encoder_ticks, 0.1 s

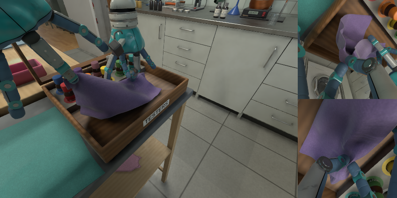R joints 63 37 -64 92 74 -91 51, 456 -151 923, -6 0 -100, 98 21 -6, 1, tips 0 -5 123, 76 0 121, 0 9 124, -85 0 118. L joints 84 33 -79 112 -104 66 117, 376 -16 1012, 12 -32 -94, 95 32 1, 0, tips 0 5 124, 85 0 118, 0 -8 124, -75 0 122. Torso joints 522. Base. Head -29 41. Camera 150 -40 1123, 66 -36 -66, -48 -88 0
2762,2471,1315,3090,2892,1014,2629,1,0,-5,123,76,0,121,0,9,124,-85,0,118,3003,2423,1151,3326,867,2803,3381,0,0,5,124,85,0,118,0,-8,124,-75,0,122,522,0,0,2048,1722,2518

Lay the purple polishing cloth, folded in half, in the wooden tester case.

2765,2493,1326,3103,2905,1004,2621,0,0,21,103,75,0,122,0,-26,93,-85,0,118,3004,2418,1151,3319,868,2803,3377,0,0,-8,115,85,0,118,0,11,111,-75,0,122,522,0,0,2048,1723,2518
